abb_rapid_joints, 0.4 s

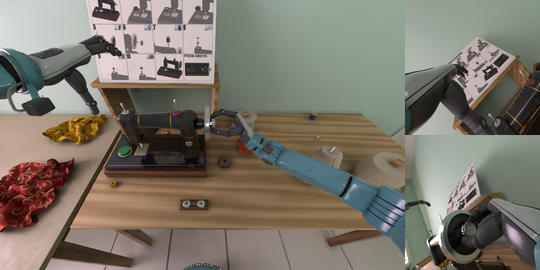R joints 56 39 -68 89 34 29 89, 566 -39 206, 0 100 0, 88 0 47, 30, tips 14 22 124, 24 67 125, 6 67 125. L joints 107 77 -77 134 50 -49 55, 534 236 367, 56 -18 -81, -77 26 -58, 96, tips 15 32 111, 21 -124 111, 4 -125 112. Torso joints 224. Base. Head 0 46. Camera 184 0 539, 70 0 -72, 0 -100 0
T_ROB_R: MoveAbsJ [55.9,39.3,-68.4,88.6,34.1,28.7,89.3], vmax, fine, tool0;
T_ROB_R: g_MoveTo 29.9;
T_ROB_R: Set_thumb [13.7,22.2,124.2];
T_ROB_R: Set_index [23.9,67.1,125.3];
T_ROB_R: Set_middle [6.0,67.1,124.7];
T_ROB_L: MoveAbsJ [107.4,77.3,-76.9,133.9,50.3,-49.3,55.5], vmax, fine, tool0;
T_ROB_L: g_MoveTo 96.0;
T_ROB_L: Set_thumb [15.2,31.9,111.2];
T_ROB_L: Set_index [21.4,-124.5,111.0];
T_ROB_L: Set_middle [4.1,-125.4,112.2];
Set_torso [224.4];
Set_base [0.0,0.0,0.0];
Set_head [0.0,45.8];

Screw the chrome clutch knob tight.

T_ROB_R: MoveAbsJ [69.5,48.0,-77.2,104.6,61.4,-6.6,111.9], vmax, fine, tool0;
T_ROB_R: g_MoveTo 15.1;
T_ROB_R: Set_thumb [17.2,43.4,118.7];
T_ROB_R: Set_index [22.6,57.3,122.7];
T_ROB_R: Set_middle [5.8,59.7,122.2];
T_ROB_L: MoveAbsJ [107.4,77.3,-76.9,133.9,50.2,-49.4,55.5], vmax, fine, tool0;
T_ROB_L: Set_thumb [15.2,32.0,111.2];
T_ROB_L: Set_index [21.8,-125.3,110.5];
Set_base [0.0,0.1,0.0];
